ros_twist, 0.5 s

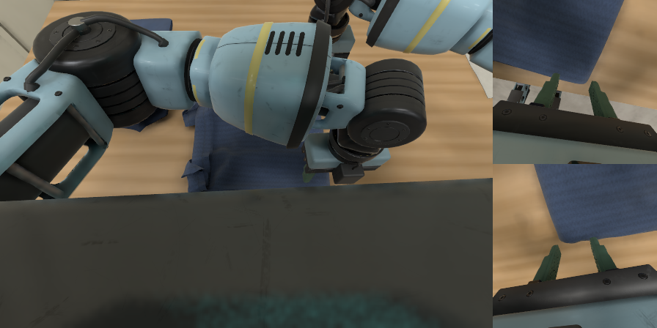R 559 -171 896, 0 -1 -100, 1 100 -1, 50. L 317 -158 899, 1 0 -100, 0 -100 0, 51. Base. Head -3 66. Camera 168 -3 1301, 41 -2 -91, -5 -100 0

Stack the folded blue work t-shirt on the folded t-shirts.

right_twist: {linear: {x: -0.009, y: 0.002, z: -0.031}, angular: {x: 0.00, y: 0.01, z: 0.01}}
right_gripper: {position: 0.050}
left_twist: {linear: {x: -0.011, y: 0.007, z: -0.032}, angular: {x: 0.00, y: 0.02, z: 0.00}}
left_gripper: {position: 0.051}
cmd_vel: {linear: {x: 0.000, y: 0.000}, angular: {z: 0.000}}
head: {pan: 0.00, tilt: 0.00}
